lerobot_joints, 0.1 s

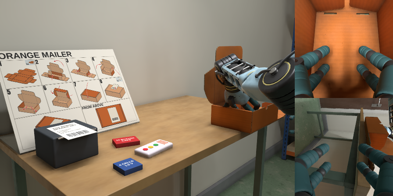R joints -28 20 20 79 109 -88 -123, 274 -260 726, 36 91 -19, 2 20 98, 48, tips 19 -32 131, 19 32 131, -19 31 131, -19 -32 132. L joints 31 27 -51 98 68 -75 39, 411 -3 808, -8 -57 -82, -99 15 0, 47, tips 19 32 131, 19 -31 130, -19 -34 131, -19 32 131. Torso joints 690. Base. Camera 120 947 1057, 60 -78 -19, -79 -61 -1
{"right_j1.pos": -27.8, "right_j2.pos": 19.8, "right_j3.pos": 19.7, "right_j4.pos": 78.5, "right_j5.pos": 108.7, "right_j6.pos": -88.2, "right_j7.pos": -123.0, "right_grip.pos": 43, "right_thumb_x.pos": 19.0, "right_thumb_y.pos": -31.9, "right_thumb_z.pos": 131.3, "right_index_x.pos": 18.6, "right_index_y.pos": 32.1, "right_index_z.pos": 131.4, "right_middle_x.pos": -18.6, "right_middle_y.pos": 31.5, "right_middle_z.pos": 130.9, "right_ring_x.pos": -18.6, "right_ring_y.pos": -31.8, "right_ring_z.pos": 131.6, "left_j1.pos": 31.5, "left_j2.pos": 26.9, "left_j3.pos": -51.3, "left_j4.pos": 97.9, "left_j5.pos": 67.6, "left_j6.pos": -74.6, "left_j7.pos": 38.9, "left_grip.pos": 42, "left_thumb_x.pos": 18.7, "left_thumb_y.pos": 32.1, "left_thumb_z.pos": 130.7, "left_index_x.pos": 18.6, "left_index_y.pos": -31.2, "left_index_z.pos": 130.5, "left_middle_x.pos": -18.6, "left_middle_y.pos": -34.3, "left_middle_z.pos": 131.1, "left_ring_x.pos": -18.6, "left_ring_y.pos": 31.9, "left_ring_z.pos": 131.1, "t1.pos": 689.8, "forward.pos": 0.0, "left.pos": 0.0, "turn_left.pos": 0.0}

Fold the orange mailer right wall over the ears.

{"right_j1.pos": -29.1, "right_j2.pos": 18.9, "right_j3.pos": 18.6, "right_j4.pos": 86.6, "right_j5.pos": 106.3, "right_j6.pos": -84.3, "right_j7.pos": -117.2, "right_grip.pos": 42, "right_thumb_x.pos": 18.2, "right_thumb_y.pos": -31.6, "right_thumb_z.pos": 130.5, "right_index_x.pos": 18.6, "right_index_y.pos": 31.8, "right_index_z.pos": 130.9, "right_middle_x.pos": -18.6, "right_middle_y.pos": 31.8, "right_middle_z.pos": 130.9, "right_ring_x.pos": -18.6, "right_ring_y.pos": -31.7, "right_ring_z.pos": 131.7, "left_j1.pos": 30.9, "left_j2.pos": 26.9, "left_j3.pos": -51.5, "left_j4.pos": 97.3, "left_j5.pos": 67.3, "left_j6.pos": -73.7, "left_j7.pos": 38.0, "left_grip.pos": 42, "left_thumb_x.pos": 18.7, "left_thumb_y.pos": 32.3, "left_thumb_z.pos": 130.7, "left_index_x.pos": 18.6, "left_index_y.pos": -31.5, "left_index_z.pos": 130.5, "left_middle_x.pos": -18.6, "left_middle_y.pos": -36.4, "left_middle_z.pos": 132.1, "left_ring_x.pos": -18.6, "left_ring_y.pos": 37.3, "left_ring_z.pos": 132.6, "t1.pos": 689.2, "forward.pos": 0.0, "left.pos": 0.0, "turn_left.pos": 0.0}
